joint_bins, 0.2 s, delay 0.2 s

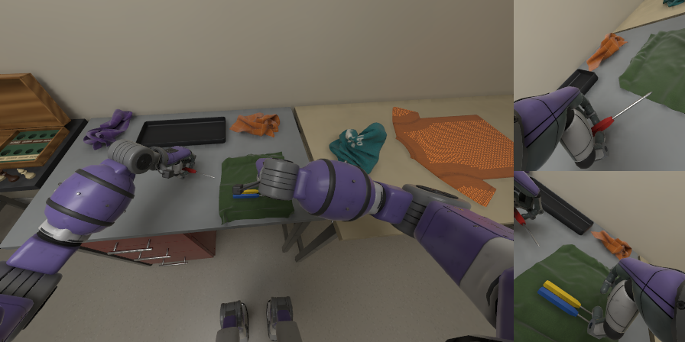R joints 62 33 -71 124 13 -93 75, 420 -49 872, 1 0 -100, 100 -2 1, 15, tips 17 26 107, 17 67 107, 6 44 74, -10 40 66. L joints 42 40 -29 100 42 -61 5, 515 207 836, 0 0 -100, -91 41 0, 4, tips 18 -33 106, 18 -60 107, 6 -44 65, -10 -42 58. Torso joints 465. Base. Head -5 55. Camera 143 -6 1342, 57 -5 -82, -9 -100 0

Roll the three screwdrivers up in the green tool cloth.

121 150 134 141 131 137 127 39 128 128 128 128 128 128 128 128 128 128 128 128 120 123 131 142 105 116 155 0 128 128 128 128 128 128 128 128 128 128 128 128 128 128 128 128 128 128
